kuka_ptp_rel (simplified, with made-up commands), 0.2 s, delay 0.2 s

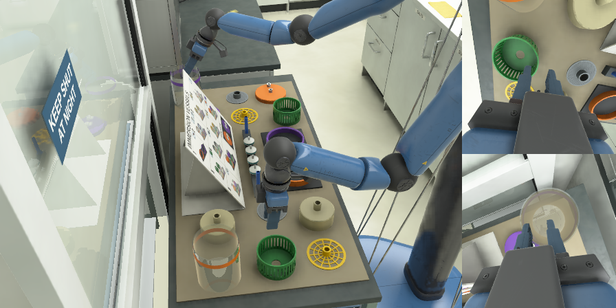R joints 29 50 46 10 -66 -19, 740 -535 175, 52 -9 -85, -20 -98 -1, 28. L joints 1 19 98 0 -112 0, 553 226 130, 9 1 -100, 2 -100 0, 28. Torso joints 790. Base. Camera 694 1014 1026, -5 -77 -64, -99 10 -5

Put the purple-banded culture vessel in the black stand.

R: PTP_REL {A1 -0.76, A2 0.51, A3 -1.32, A4 0.10, A5 1.16, A6 -0.42}
L: PTP_REL {A1 -0.01, A2 0.03, A3 -0.05, A4 -0.01, A5 0.02, A6 0.01}
